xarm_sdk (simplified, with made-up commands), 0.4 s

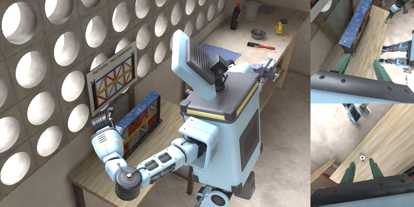R 269 -243 64, 0 0 -100, 57 82 0, 41. L 402 283 313, 10 -57 -82, -99 -16 0, 68. Base. Camera -373 1205 1453, 41 -67 -62, -85 -53 1
right.set_servo_cartesian([268.6, -242.8, 63.8, -179.8, -0.1, 145.2])
right.set_gripper_position(317)
left.set_servo_cartesian([402.0, 282.7, 313.1, -179.7, -35.0, -80.9])
left.set_gripper_position(524)
base.move(0.0, 0.0, 0.0)

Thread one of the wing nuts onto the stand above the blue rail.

right.set_servo_cartesian([268.9, -243.1, 31.2, -179.9, 0.0, 144.6])
base.move(0.1, -0.2, 0.0)
